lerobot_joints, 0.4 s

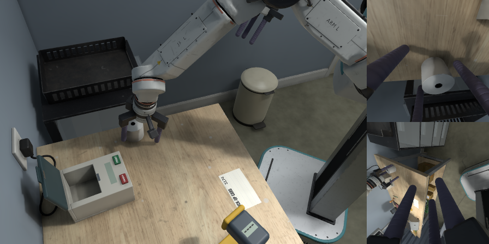R joints 114 41 78 129 76 61 -117, 474 43 1079, 24 48 -84, 25 -87 -43, 49. L joints 127 8 -26 86 44 -43 -65, 665 476 911, 17 0 -99, 50 86 8, 107. Torso joints 753. Camera 312 997 1694, 24 -60 -76, -91 -42 5
{"right_j1.pos": 114.2, "right_j2.pos": 40.9, "right_j3.pos": 78.4, "right_j4.pos": 129.1, "right_j5.pos": 75.8, "right_j6.pos": 61.2, "right_j7.pos": -116.7, "right_grip.pos": 42, "left_j1.pos": 127.3, "left_j2.pos": 7.6, "left_j3.pos": -25.5, "left_j4.pos": 86.1, "left_j5.pos": 44.5, "left_j6.pos": -43.4, "left_j7.pos": -65.1, "left_grip.pos": 92, "t1.pos": 753.1}

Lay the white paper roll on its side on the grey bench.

{"right_j1.pos": 114.2, "right_j2.pos": 40.9, "right_j3.pos": 78.4, "right_j4.pos": 129.1, "right_j5.pos": 75.7, "right_j6.pos": 61.2, "right_j7.pos": -116.7, "right_grip.pos": 42, "left_j1.pos": 127.5, "left_j2.pos": 7.3, "left_j3.pos": -25.7, "left_j4.pos": 86.1, "left_j5.pos": 44.3, "left_j6.pos": -43.7, "left_j7.pos": -64.7, "left_grip.pos": 58, "t1.pos": 753.1}
